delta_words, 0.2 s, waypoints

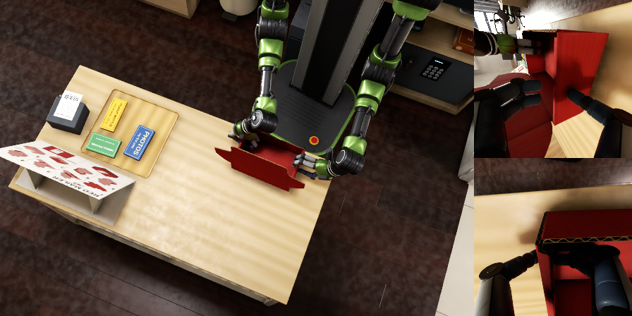R 53 1757 659, 2 99 -12, 93 -6 -35, 4, tips 0 -15 130, 12 7 127, -12 6 127. L 241 1685 547, -84 49 25, 42 87 -27, 35, tips 0 29 132, 12 -23 131, -12 -23 131. Base. Camera 2548, 1 95 32, 100 -1 0

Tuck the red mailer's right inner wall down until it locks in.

R right 2 near 2 tipaway 1 cw 1 tipleft 3 close 4t500515491i500494497m500494497 L right 10 down 25 cw 1 close 5t500495498i500500500m500500500 B500500500
